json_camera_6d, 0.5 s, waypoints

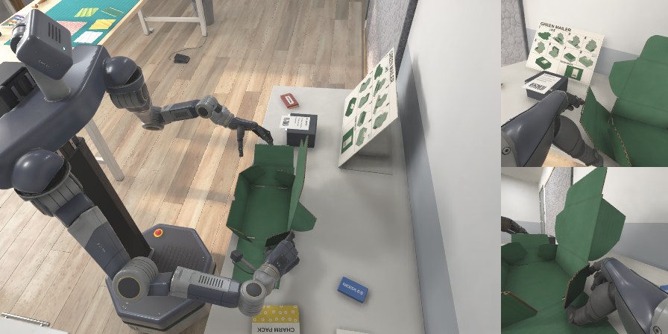R 92 238 1055, 5 -4 100, 77 -63 -7, 45, tips 24 8 122, 15 93 125, 6 44 74, -10 40 66, -22 40 59. L 20 -68 1247, 35 94 0, -93 35 -10, 96, tips 15 12 123, 21 -104 125, 4 -106 125, -13 -107 122, -28 -103 103. Base. Camera 973, -8 -67 -74
{"right": {"position": [0.092, 0.238, 1.055], "rotation": [-0.636, -0.772, 0.004, 0.770, -0.634, -0.066], "gripper": 0.045, "thumb": [0.024, 0.008, 0.122], "index": [0.015, 0.093, 0.125], "middle": [0.006, 0.044, 0.074], "ring": [-0.010, 0.040, 0.066], "little": [-0.022, 0.040, 0.059]}, "left": {"position": [0.020, -0.068, 1.247], "rotation": [0.097, -0.036, -0.995, -0.931, 0.349, -0.103], "gripper": 0.096, "thumb": [0.015, 0.012, 0.123], "index": [0.021, -0.104, 0.125], "middle": [0.004, -0.106, 0.125], "ring": [-0.013, -0.107, 0.122], "little": [-0.028, -0.103, 0.103]}, "base": [0.000, 0.000, 0.000]}

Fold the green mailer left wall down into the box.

{"right": {"position": [0.090, 0.245, 1.062], "rotation": [-0.660, -0.751, -0.012, 0.751, -0.659, -0.040], "gripper": 0.063, "thumb": [0.016, -0.010, 0.120], "index": [0.015, 0.093, 0.126], "middle": [0.006, 0.044, 0.074], "ring": [-0.010, 0.040, 0.066], "little": [-0.021, 0.040, 0.059]}, "left": {"position": [0.016, -0.051, 1.247], "rotation": [0.123, -0.034, -0.992, -0.928, 0.349, -0.127], "gripper": 0.096, "thumb": [0.015, 0.012, 0.123], "index": [0.021, -0.106, 0.124], "middle": [0.004, -0.106, 0.125], "ring": [-0.013, -0.107, 0.121], "little": [-0.028, -0.104, 0.103]}, "base": [0.000, 0.000, 0.000]}
